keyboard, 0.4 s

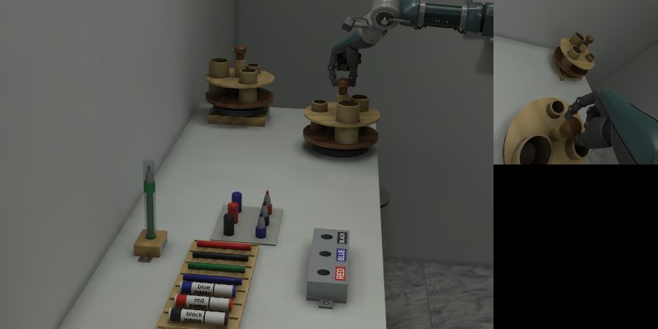R 254 545 1989, -1 100 1, -61 -1 80, 3, tips -1 36 124, 32 63 126, 6 45 70, -10 42 62, -21 40 56. Base. Camera 723, 1 36 93, 100 -2 0

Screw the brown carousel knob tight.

> x3 thumb 6 -4 -1 index -2 3 0
